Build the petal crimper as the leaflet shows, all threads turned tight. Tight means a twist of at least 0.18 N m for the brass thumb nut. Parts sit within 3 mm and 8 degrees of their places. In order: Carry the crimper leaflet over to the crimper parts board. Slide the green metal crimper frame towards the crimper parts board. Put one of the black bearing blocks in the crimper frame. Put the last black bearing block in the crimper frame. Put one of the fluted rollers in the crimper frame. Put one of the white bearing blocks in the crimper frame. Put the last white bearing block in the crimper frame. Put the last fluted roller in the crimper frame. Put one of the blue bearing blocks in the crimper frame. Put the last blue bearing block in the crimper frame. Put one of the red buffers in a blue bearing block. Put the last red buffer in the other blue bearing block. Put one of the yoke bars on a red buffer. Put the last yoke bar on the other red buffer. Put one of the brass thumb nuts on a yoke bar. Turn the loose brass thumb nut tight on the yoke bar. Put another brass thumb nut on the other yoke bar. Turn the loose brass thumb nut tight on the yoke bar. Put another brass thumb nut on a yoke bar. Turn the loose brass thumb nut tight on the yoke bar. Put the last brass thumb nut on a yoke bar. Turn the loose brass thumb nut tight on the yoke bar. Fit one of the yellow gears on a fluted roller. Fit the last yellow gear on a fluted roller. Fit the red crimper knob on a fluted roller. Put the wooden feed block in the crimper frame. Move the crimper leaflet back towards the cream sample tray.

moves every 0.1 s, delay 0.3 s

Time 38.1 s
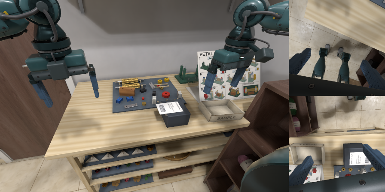C536 R565561342501600499407501463110e614510287 L450556322500600500593500537110e399518270 E479536

hold
R500498500 L500498500
R500492500e500492500 L500492500e500492500
R500484500e500483500 L500484500e500483500
R500477500e500478500 L500477500e500478500
R500473500e499476500 L500473500e501477500
R500474500e499477500 L500474500e501477500
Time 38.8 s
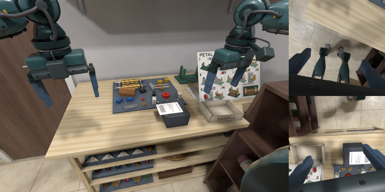C536 R564560342501600499407500463110e614511286 L450556322500600500593500537110e400518270 E479536

R500478500e500479500 L500478500e500478500
R500480500e500479500 L500480500e500479500
R500480500e500479500 L500480500e500479500
R500480500e500479500 L500480500e500479500
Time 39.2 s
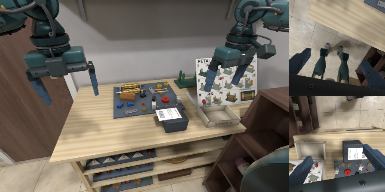C536 R564559343501600500407501463110e613511286 L450554322500600500593500537110e400518270 E479536

R500480500e500479500 L500480500e500479500
R500483500e501481500 L500483500e499481500
R500488500e501485501 L500488500e498485500
Re501493500
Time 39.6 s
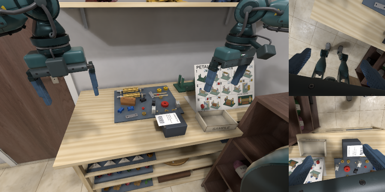C536 R564559343501600500407500463110e613511286 L450555322500600500593500537110e400518270 E479536

R500500500
hold
hold
hold
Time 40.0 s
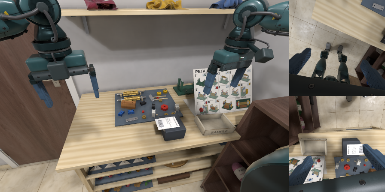C536 R565561343501600499407501463110e614510287 L450557322500600500593500537110e399517270 E479536

hold
R501500500500501500500
R503500500500503500500
R505501500500505500500
R507501501501508500500
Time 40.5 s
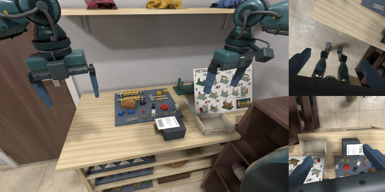C536 R564560342501600499407501463110e614510287 L450556322500600500593500537110e400518270 E479536

R510502501501510500500
R512502500500512499500e504501494
R514503500500515499500e504501493
R515504500501518500500e506506493
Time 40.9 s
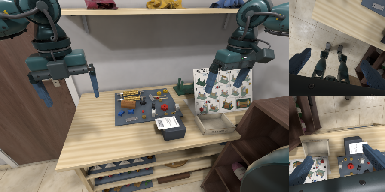C536 R567561343501600500404501472110e615511286 L450556322500600500593500537110e400518270 E479536

R516505500501519500500e507509493
R517506500501521500500e507508492
R517508499501523500500e507511493
R517509499500525500500e507512493
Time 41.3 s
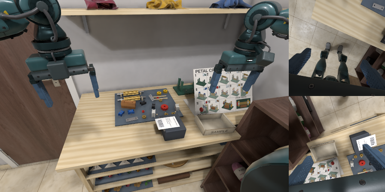C536 R572562343501600501400501492110e617514283 L450556322500600500593500537110e400518270 E479536

R517511499500526500500e506513495
R516512499500527500500e507515494
R514514499500528500500e506516496
R513515500500528500500e505517498
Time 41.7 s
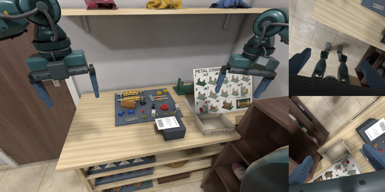C536 R579566343501600501403501526110e620518280 L450556322500600500593500537110e399518270 E479536

R511516500500529500500e504517499
R508517501499530499500e503518502
R505518501499530499500e502519504
R502517502500530499500e501519505
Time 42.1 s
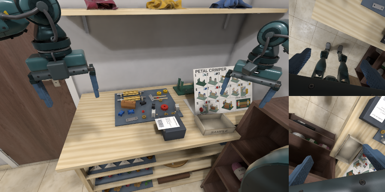C536 R586571342502600501422501563110e623525278 L450556322500600500593500537110e399518270 E479536

R500516504501530498500e500518507
R498516505501530498500e499517510
R495515506501529497500e497514511
R493513508501529496500e495513513
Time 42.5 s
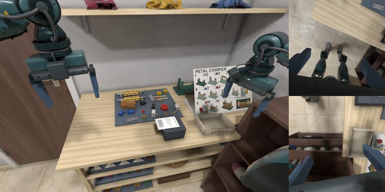C536 R588580343503600500462502593110e624533279 L450556322500600500593500537110e399518270 E479536

R492511509503529495500
R492508510504528495500
R491505511505527494500e493505515 Le501500500
R491502512507527493500e492501517
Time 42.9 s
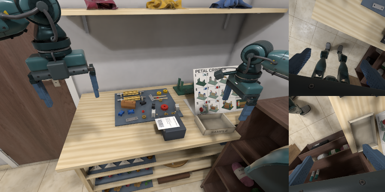C536 R586586346508600499505500600110e623540284 L450556322500600500593500537110e399518270 E479536

R491499515510530492500e490497518 Le500499500
R492496515510529492500e490495517 Le500500499
R495493514511527492500e489494516
R497490514513526492500e490491514 Le500500500
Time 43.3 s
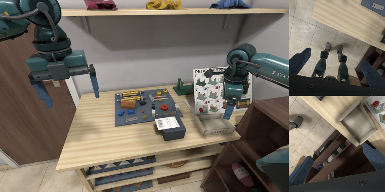C536 R582588351518598503544489589110e619543290 L450557322500600500593500537110e399518270 E479536

R498489514515526492500e490487512
R501487513516527492500e491487511
R503488512516528493500e490485511
R506490510516527493500e491484509
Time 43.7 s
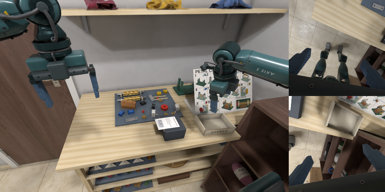C536 R580584357532594511572468562110e615540297 L450556322500600500593500537110e399517270 E479536

R509492508515526493500e491485508
R511494507515525493500e492487507
R512494506515524494500e492487506
R513495504514523494500e493488505
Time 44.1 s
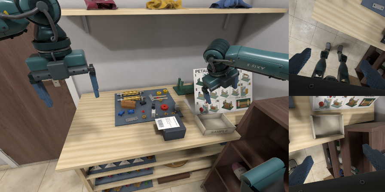C536 R582579362548586517584449520110e611533302 L450556322500600500593500537110e399517270 E479536

R514496502514522494500e494490504
R514496502514520494500e494489503
R514495502513518494500e494490503
R513495502512516495500e495491502
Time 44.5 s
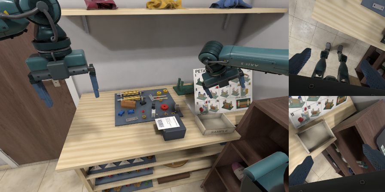C536 R587577364561577515578442478110e608528304 L450556322500600500593500537110e400518270 E479536

R512495501511514495500e495491502
R511495500510513495500e496492501
R510495500509511496500e497494501
R509496500508509496500e498495500
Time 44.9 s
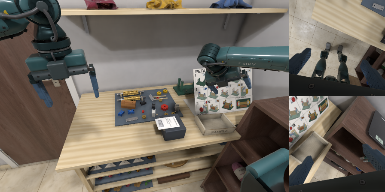C536 R593575365571569512564443448110e606524305 L450556322500600500593500537110e400517270 E479536

R508496500507507497500e498495500
R506497500505505498500e498495500
R504498500503503498500
R502499500502502499500
